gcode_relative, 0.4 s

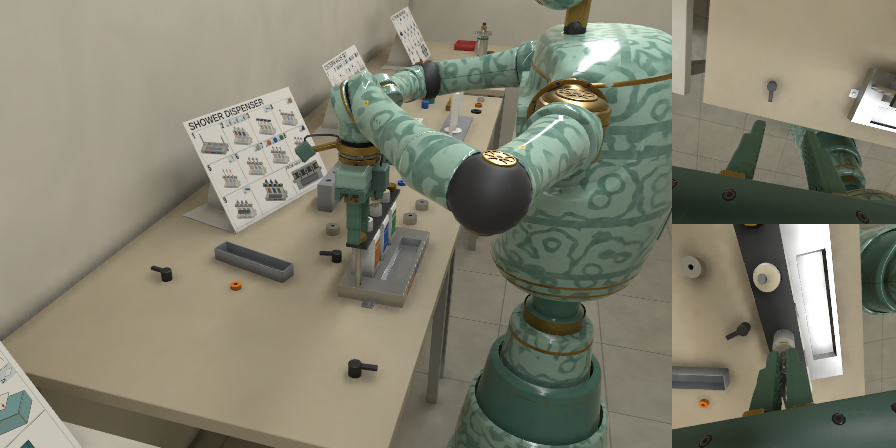R 401 -6 186, 1 1 -100, -100 1 -1, 7. L 350 338 270, 0 0 -100, 1 -100 0, 39. Base. Camera 124 1206 730, 26 -86 -45, -96 -29 0

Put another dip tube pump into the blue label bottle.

T1 G91 G1 X0.5 Y0.1 Z-9.5 A0.0 B0.0 C0.0 S0.0
